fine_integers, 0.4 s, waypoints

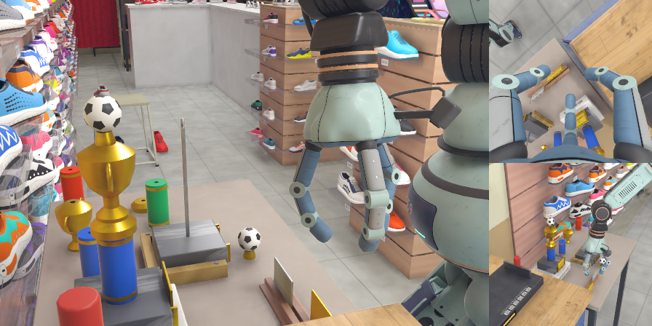R 257 409 166, -7 21 -97, 76 65 9, 54, tips 0 -41 147, 27 16 147, -27 16 147. Base. Camera 362 886 409, 2 -94 -34, -100 -2 0
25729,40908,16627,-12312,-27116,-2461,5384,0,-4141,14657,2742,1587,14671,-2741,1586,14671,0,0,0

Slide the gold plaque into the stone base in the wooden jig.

27238,38812,11006,-15593,-24402,-2734,2910,0,-2352,14659,1903,1063,14683,-1902,1061,14683,-1,0,0
